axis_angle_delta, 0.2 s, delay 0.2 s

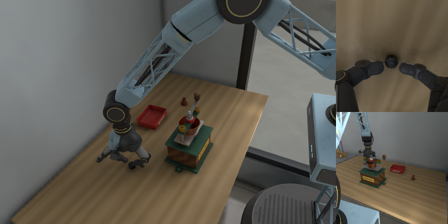R 766 266 23, 0 0 -100, 100 5 0, 28, tips 0 -27 158, 30 124 157, 0 24 159, -30 121 161. Camera 366 763 767, 32 -70 -63, -93 -37 -6

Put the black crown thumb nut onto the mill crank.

position: 0.0 0.0 -0.8; rotation: 0.30 -0.93 -0.20 0.1; gripper: 2.7; thumb: 0.0 0.1 0.0; index: 0.0 0.1 -0.1; middle: 0.0 0.0 0.1; ring: 0.0 0.4 -0.4
